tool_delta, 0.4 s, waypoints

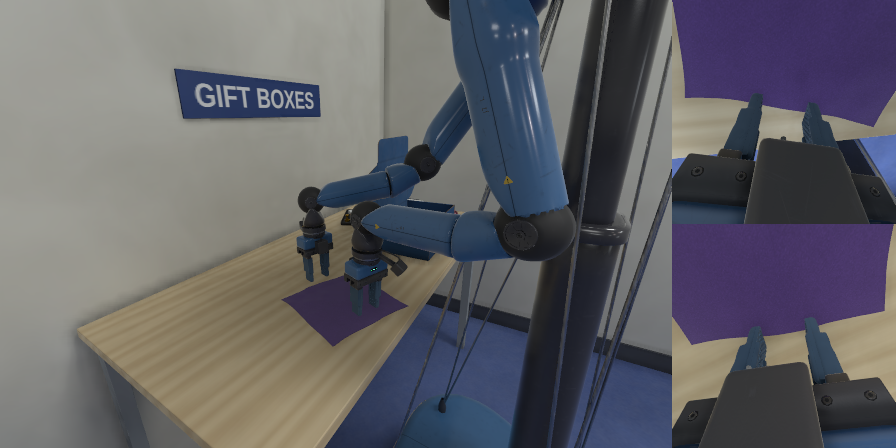R -71 425 835, 2 100 -3, -81 0 -59, 43. L 55 424 660, -3 100 3, 80 0 60, 44. Base. Camera 471, -1 31 95, 100 4 0

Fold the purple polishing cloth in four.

R499500532500500500500 L499501533500500500500 B500500500
